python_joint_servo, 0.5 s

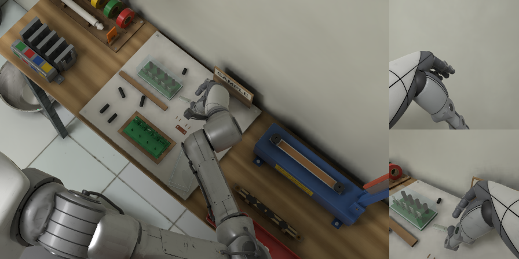R joints 14 58 -48 109 35 -28 65, 559 -252 35, -2 53 -85, 100 4 -1, 9, tips 17 33 122, 18 68 124, 7 47 80, -11 43 71. L joints 73 53 -2 139 -120 88 -65, 442 54 699, 36 -89 -28, -91 -26 -33, 104, tips 9 10 133, 25 -112 135, 7 -113 135, -11 -113 131. Torso joints 880. Camera -13 -516 1665, 29 13 -95, 44 -90 1
right.servo_j([0.252, 1.009, -0.846, 1.897, 0.603, -0.490, 1.139])
right.gripper.move(0.009)
right.move_thumb(0.017, 0.033, 0.122)
right.move_index(0.018, 0.068, 0.124)
right.move_middle(0.007, 0.047, 0.080)
right.move_ring(-0.011, 0.043, 0.071)
left.servo_j([1.281, 0.924, -0.034, 2.430, -2.098, 1.537, -1.128])
left.gripper.move(0.104)
left.move_thumb(0.009, 0.010, 0.133)
left.move_index(0.025, -0.112, 0.135)
left.move_middle(0.007, -0.113, 0.135)
left.move_ring(-0.011, -0.113, 0.131)
torso.move(0.880)

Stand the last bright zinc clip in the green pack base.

right.servo_j([0.208, 0.905, -0.828, 1.831, 0.507, -0.489, 1.142])
